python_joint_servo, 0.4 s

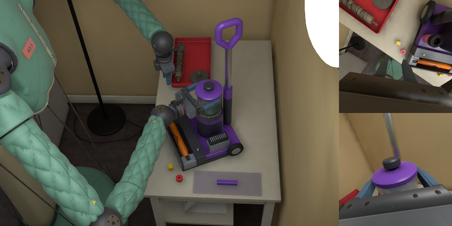R joints 39 33 -80 108 -53 -43 99, 720 66 269, 86 51 0, 51 -86 -1, 100. L joints 31 53 -61 121 51 -88 80, 550 239 172, 0 0 -100, 34 -94 0, 36. Torso joints 864. Base. Camera 692 -1118 1652, -7 62 -78, 100 1 -8
right.servo_j([0.673, 0.580, -1.400, 1.891, -0.918, -0.754, 1.726])
right.gripper.move(0.100)
left.servo_j([0.546, 0.926, -1.068, 2.120, 0.897, -1.537, 1.396])
left.gripper.move(0.036)
torso.move(0.864)
base.move(0.000, 0.000, 0.000)

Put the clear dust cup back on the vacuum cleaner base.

right.servo_j([0.672, 0.581, -1.399, 1.891, -0.901, -0.752, 1.722])
right.gripper.move(0.090)
